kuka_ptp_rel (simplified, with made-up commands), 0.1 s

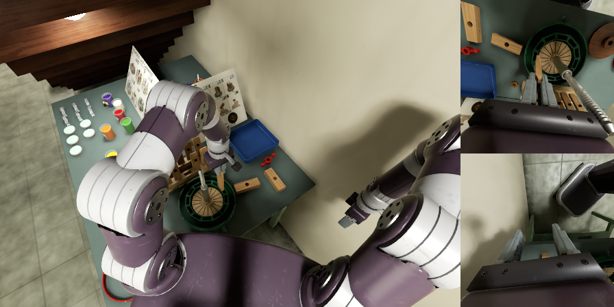R joints 29 33 33 106 0 9 -80, 339 -344 216, 0 0 -100, -78 63 0, 60. L joints -9 19 53 82 -1 27 53, 418 131 249, -1 1 -100, -69 73 1, 11. Torso joints 891. Base. Camera 13 12 975, 56 11 -82, 19 -98 0

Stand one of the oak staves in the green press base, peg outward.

R: PTP_REL {A1 0.03, A2 0.00, A3 0.00, A4 0.00, A5 0.05, A6 0.00, A7 -0.08}
L: PTP_REL {A1 -0.10, A2 0.35, A3 0.19, A4 -0.13, A5 -0.25, A6 -0.55, A7 0.52}
L: GRIP(0.0)
